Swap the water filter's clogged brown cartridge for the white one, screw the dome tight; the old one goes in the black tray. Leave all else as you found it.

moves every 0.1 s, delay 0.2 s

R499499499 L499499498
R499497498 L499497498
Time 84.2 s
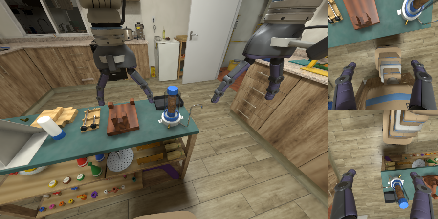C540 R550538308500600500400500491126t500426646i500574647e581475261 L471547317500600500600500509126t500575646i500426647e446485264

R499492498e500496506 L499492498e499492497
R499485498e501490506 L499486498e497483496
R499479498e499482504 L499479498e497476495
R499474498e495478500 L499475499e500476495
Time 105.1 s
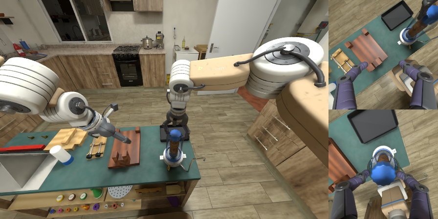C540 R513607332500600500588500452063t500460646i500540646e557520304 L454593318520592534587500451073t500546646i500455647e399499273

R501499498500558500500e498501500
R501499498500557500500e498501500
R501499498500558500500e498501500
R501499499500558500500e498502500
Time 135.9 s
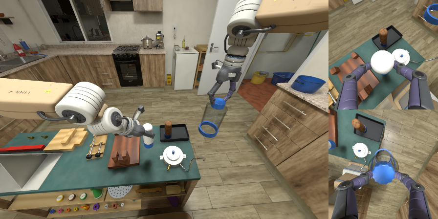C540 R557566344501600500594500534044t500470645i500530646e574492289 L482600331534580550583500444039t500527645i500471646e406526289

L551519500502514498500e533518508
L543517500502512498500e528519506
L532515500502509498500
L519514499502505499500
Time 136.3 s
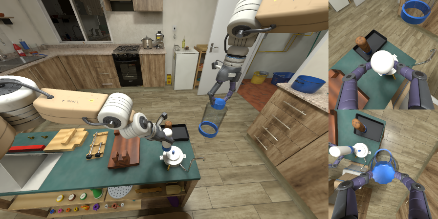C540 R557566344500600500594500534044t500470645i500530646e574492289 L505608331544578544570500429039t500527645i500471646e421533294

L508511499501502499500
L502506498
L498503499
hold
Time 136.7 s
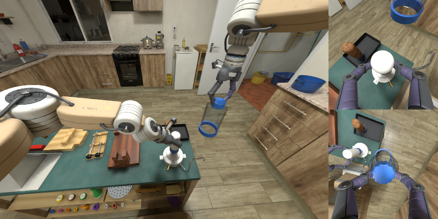C540 R557566344500600500594500534044t500470645i500530646e574492289 L512614331548577542566500425039t500527645i500471646e427539295

hold
L499498499
hold
hold
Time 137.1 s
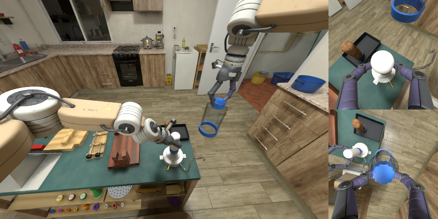C540 R557566344500600500594500534044t500470645i500530646e574492289 L512615331548577542566500425039t500527645i500471646e427540295

hold
L498498498
L497498498
hold
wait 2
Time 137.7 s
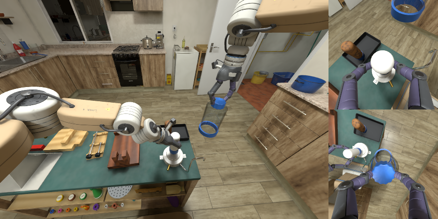C540 R557566344500600500594500534044t500470645i500530646e574492289 L512615331548577542566500425039t500527645i500471646e427540295

L498501499
L498503499
L497506499
L498507499
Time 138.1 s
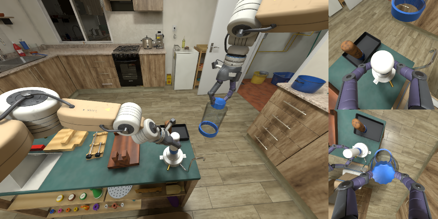C540 R557566344500600500594500534044t500470645i500530646e574492289 L512616331548577542566500425039t500527645i500471646e427540295

L498508498
L499508498
L498506498
L498506498
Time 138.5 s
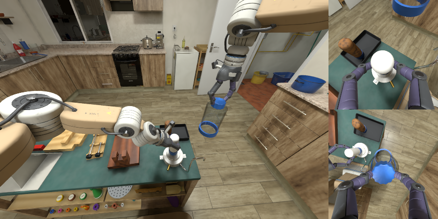C540 R557566344500600500594500534044t500470645i500530646e574492289 L511619331548577542566499425039t500527645i500471646e427543295

L498505498
L498504498500501501500
hold
hold
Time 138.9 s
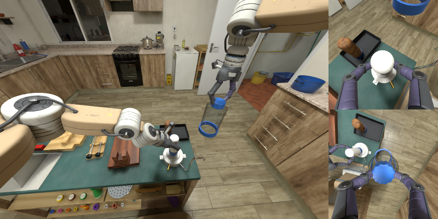C540 R557566345500600500594500534044t500470645i500530646e574492289 L511620331549577542566499425039t500527645i500471646e426544295

L498506499
L498509499
L498512498
L499515497
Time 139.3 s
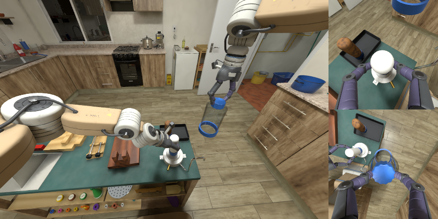C540 R557566345500600500594500534044t500470645i500530646e574493289 L511620331549576542565500424039t500527645i500471646e426544295

L499517498
L499517498
Rt500538483i500445466 L498515497
L498514497
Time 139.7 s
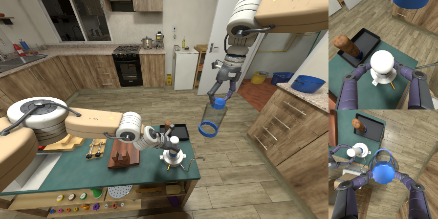C540 R557566345500600500594500534044t500470645i500530646e574493289 L512624331549576542565500424039t500527645i500471646e427547295

hold
hold
Lt500471488i500544480
L498513498t500490497i500517496
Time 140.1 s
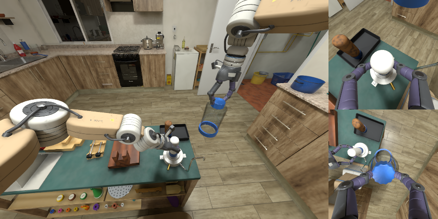C540 R557566345500600500594500534044t500470645i500530646e574493290 L512625332550576543565500424039t500527644i500471645e427548296

L498511498t500501500i500500501
L499507498t500503500i500497500
L500498499t500504500i500495500
L499493498t500516501i500484500
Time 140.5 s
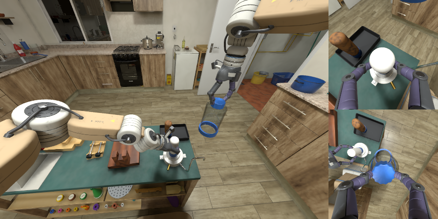C540 R557566345500600500594500534044t500470645i500530646e574493290 L511627331549577542565500424042t500529645i500470646e427549295

L495489494t500519501
R498498497 L490484490t500513501i500490500
R493498496500499500500 L483479485t500504500i500497500
R487498494500497500500 L476475481500499500500t500499500
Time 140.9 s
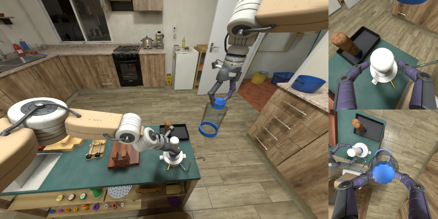C540 R557566344500600500594500534044t500470645i500530646e574492289 L510624330548577542565500424072t500545646i500456646e426547295

R474498491500493500500 L469473481498498501500
R462498488500490500500 L464473484496496502500
R452498485500487500500 L458474489494494504500
R446498484500485501500 L454475493493492505500
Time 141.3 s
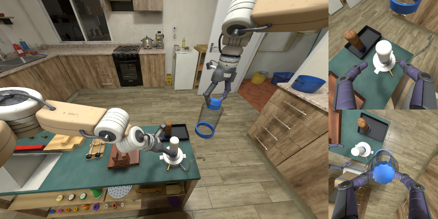C540 R550566342500600500592500540044t500470645i500530646e572492288 L500615323547578542567499425074t500546646i500455646e417540294

R444499483500485501500 L451476496493490506500
R446500483500485500500 L451477496493490506500
R452504485500484500500 L451477496492489506500
R460510487500484501500 L452477496492489506500e478474483
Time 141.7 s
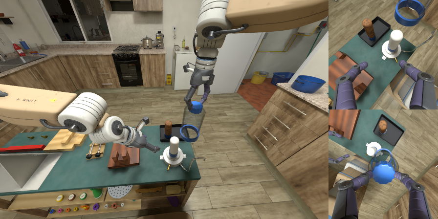C540 R528566337500600500582500558044t500470645i500530646e562491288 L482605320537584540575498434074t500546646i500455646e406529290

R473521491500484501500 L454477496493489507500
R485530494500483501500 L457479497494490507500
R495537497500483501500 L468484497496492505500
R500539498500483501500 L480489498497495503500
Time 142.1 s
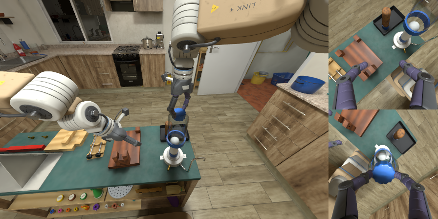C540 R514573333501600500566500575044t500470645i500530646e552494288 L462597319525590536584498446074t500546646i500455646e396519283

R502539499501484501500 L490493498
R502536499501485501500
R502529499500489500500
R502522498500493500500
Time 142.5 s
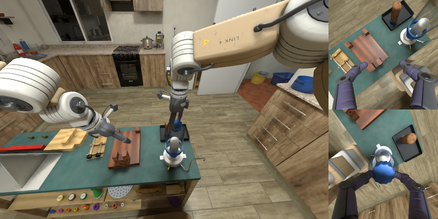C540 R512590332500600500546500589044t500470645i500530646e553500293 L453593319520592534587499451074t500546646i500455646e391515278

R501516498500496500500 L501499499
R501510499
R501506499
R502502499
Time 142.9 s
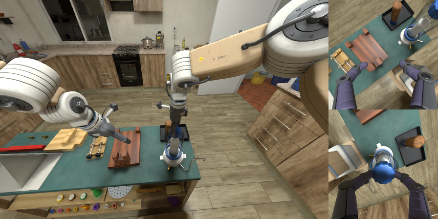C540 R513599332500600500537500593044t500470645i500530646e552505296 L453593319519592534587499451074t500546646i500455646e391515278

hold
R501499498
hold
hold
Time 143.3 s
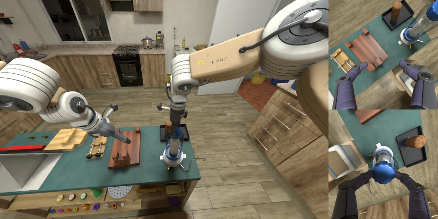C540 R513601332500600500537500593044t500470645i500530646e552507297 L454593319519592534587499451074t500546646i500455646e392515278

hold
hold
R502498499 L502499499
R504497500 L503499499
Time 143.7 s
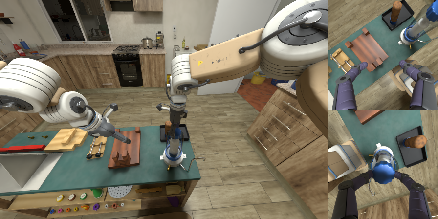C540 R513601332500600500537500593044t500470645i500530646e552507297 L454593319519592534587499451074t500546646i500455646e392515278

hold
R502498499
hold
hold
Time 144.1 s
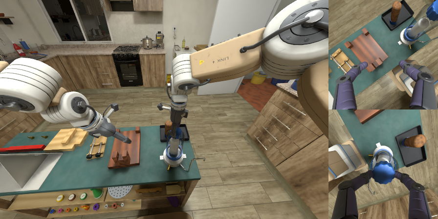C540 R513601332500600500537500593044t500470645i500530646e553507297 L454594319519592534587499451074t500546646i500455646e392515279

R501500498
R501502498
R501503499
R501504499
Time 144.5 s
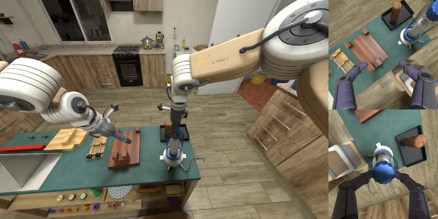C540 R513602332500600500537500593044t500470645i500530646e553507297 L454594319519592534587499451074t500546646i500455646e392515279

R500504498
R500504496
R500502496
R500500497500502500500
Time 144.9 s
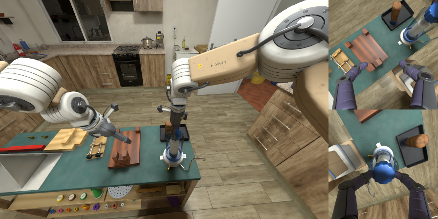C540 R513604332500600500538500593044t500470645i500530646e552508298 L454594319519592534587499451074t500546646i500455646e392515279

R500500497500515500500
R500500497500531500500
R500500497500545501500
R500500497500553501500
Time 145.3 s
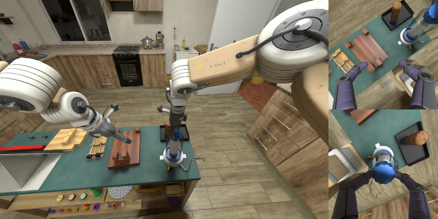C540 R513604332501600500550499587044t500470645i500531646e552509298 L454594319519592534587500451074t500546646i500455646e392515279

R500500497500557500500
R500500497500558500500
R500500497500558500500
R500500497500558500500
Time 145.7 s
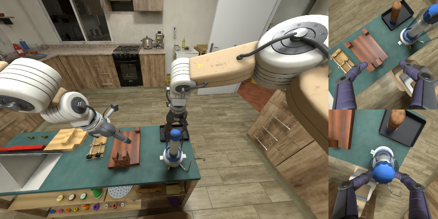C540 R513605332500600501595500530044t500470645i500531646e555513300 L454594319519592534587500451074t500546646i500455646e392515279

R500500496499557500500
R500500496500558501500e500508503
R500500496500558500500e498504501
R499500496500558500500e497503500
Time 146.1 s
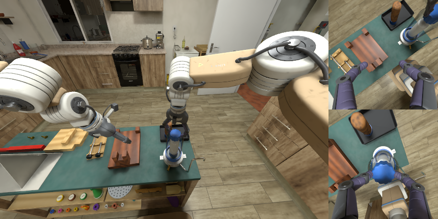C540 R513605332500600500588500452044t500470645i500530646e556517302 L454594319519592534587500451074t500546646i500455646e392515278

R499500496500557500500e497503500
R499500496500558501500e497501500
R499500497500559501500e497503501
R499500497499557501500e497503501
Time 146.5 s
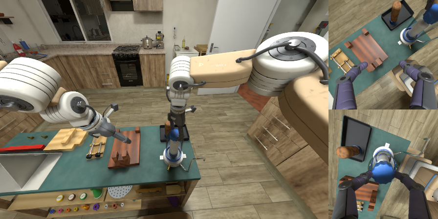C540 R513604332501600501525501403044t500470645i500530646e556518303 L454593319519592534587500451074t500546646i500455646e392515278

R499500497499557500500e496503500
R499500497500558500500e496503500
R499500497500557500500e497502500
R499500497500557500500e497501500
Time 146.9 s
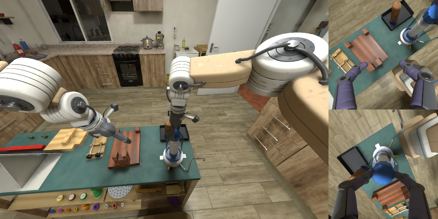C540 R513605332500600500447500415044t500470645i500530646e556518303 L454593319519592534587500451074t500546646i500455646e392515279

R499500497500558500500e497504501
R499500497500558500500e498502500
R499500498500558501500e498504501
R499500498500557500500e497503500
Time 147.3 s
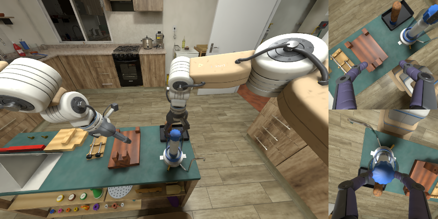C540 R513605332501600500402501481044t500470645i500530646e556518303 L454593319519592534587500451074t500546646i500455646e392515279

R499500498500557500500e497502500
R499500498500557500500e497502500
R500500498500550500500e498501500
R500500498500538500500
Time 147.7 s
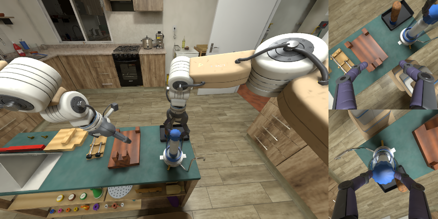C540 R513605332500600500418500558044t500470645i500530646e556518303 L454593319519592534587500451074t500546646i500455646e392515279

R500500498500522500500
hold
hold
hold
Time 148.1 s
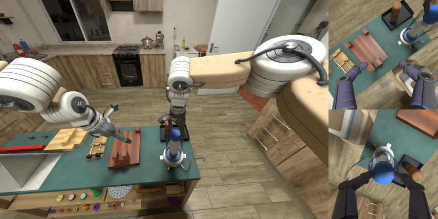C540 R513605332500600500452500588044t500470645i500530646e556519303 L454593319519592534587500451074t500546646i500455646e392515279

R500500497500499500500t500521494i500468488
R500500497500498500500t500499500i500499500
R500499498t500498500i500502500
R500499498500496500500t500496500i500503500
R500499498500483500500t500492500i500507500
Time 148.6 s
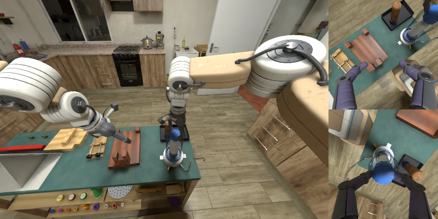C540 R513605332500600500452500588047t500469645i500532646e556519303 L454593319519592534587499451074t500546646i500455646e392515279

R501499498500469500500t500491500i500508500e496493497
R501499498500456500500t500495501i500506501
R501499499500449500500i500502501
R501499499500446500500
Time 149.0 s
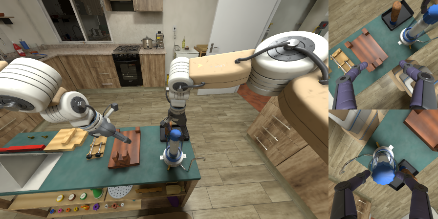C540 R513605332501600500428500569062t500460645i500539646e556518303 L454593319519592534587499451074t500546646i500455646e392515279

R502498499500445500500i500499500e495489494
R502498499500446500500
R501499498499446500500
R501499498499445500500
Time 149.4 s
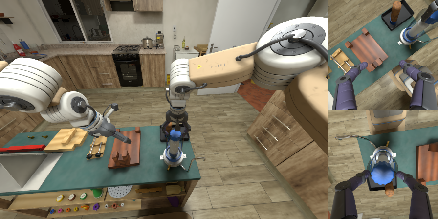C540 R513605332501600500400501500063t500460646i500540647e554513301 L454593319519592534587499451074t500546646i500455646e392515279

R501499499500446501500e499500500
R501498499500446501500
R501499499500445500500e499502501
R501499498500444500500e498503501
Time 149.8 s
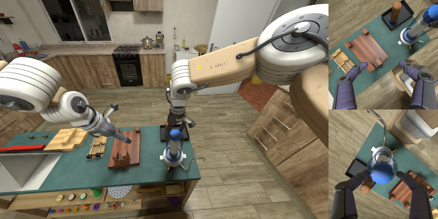C540 R513605332500600500429500430063t500460646i500539647e553510299 L454593319519592534587499451074t500546646i500455646e392515279

R501499499500445500500e500505502
R501499499500445500500
R501498499500445500500e498501500
R501498498500445500500e499502501
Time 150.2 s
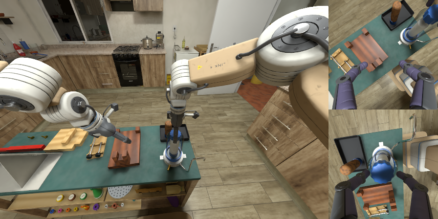C540 R513605332500600500499500400063t500460646i500539647e553510299 L454593319519592534587499451074t500546646i500455646e392515279

R501499499500445500500
R501499498500446500500e499501500
R501499498500445501500e501502501
R502499499500446501500e501504502
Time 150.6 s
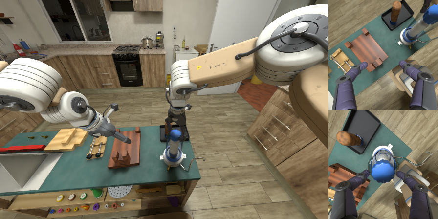C540 R513605332501600500570499429063t500460646i500539647e553510299 L454594319519592534587499451074t500546646i500455646e392515279

R502499499500447500500e498503501
R501499499500455500500e498503501
R501499499500465500500
R501499499500479500500
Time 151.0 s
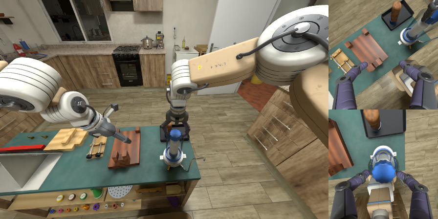C540 R513605332500600500600500497063t500460646i500539647e553510299 L454593319519592534587499451074t500546646i500455646e392515279

R501498498
hold
hold
R502501500t500505500i500495500
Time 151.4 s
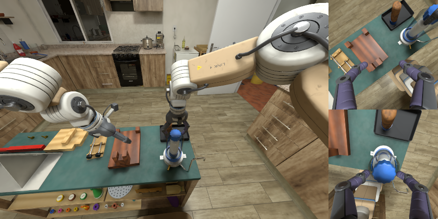C540 R513605331500600500598500522063t500460646i500539647e553510299 L454593319519592534587499451074t500546646i500455646e392515279

R502502500500501500500
R502503500500502500500t500505500i500495500
R502502500t500505500i500495500
R502501499500502500500t500505500i500495500
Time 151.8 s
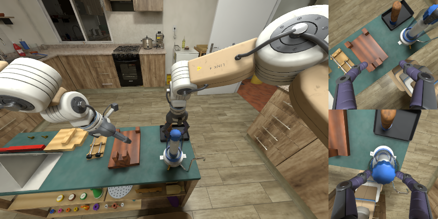C540 R513606332501600500598500521055t500464646i500536647e553510299 L454593319519592534587499451074t500546646i500455646e392515279

Rt500505500i500494500
R501499498500502500500t500501499i500498499
R501499499500504500500t500516495i500476493
R501500499501517501500t500531488i500456480
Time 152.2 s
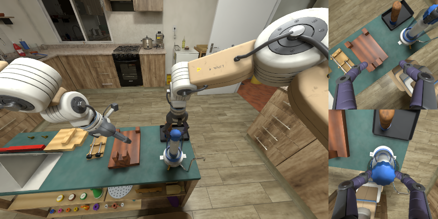C540 R513607332501600500598499519049t500467647i500533647e553511299 L454593319519592534587499451074t500546646i500455646e392515279

R501499499501531501500t500541481i500445468
R501499499500544500500
R501499499500552500500
R501499499500556500500
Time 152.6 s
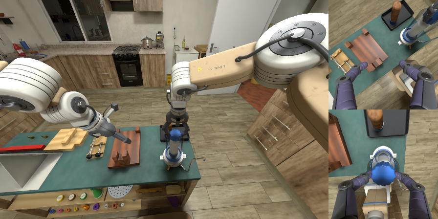C540 R513607332500600500599500489045t500469645i500531646e554512300 L454593319519592534587499451074t500546646i500455646e392515279

R501499498500555500500
R501498498500555500500
R501499498500556500500
R501499498500556500500e500506502
